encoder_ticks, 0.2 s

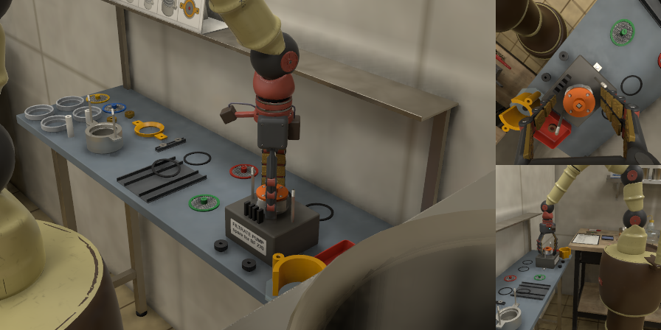R joints 25 11 36 96 0 36 41, 499 -222 99, 0 0 -100, 91 40 0, 95. Torso joints 265. Camera -467 -687 748, 78 41 -48, 47 -88 0
2338,2174,2460,3144,2050,2459,2509,95,265

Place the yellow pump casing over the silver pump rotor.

2337,2160,2450,3148,2050,2480,2510,108,265
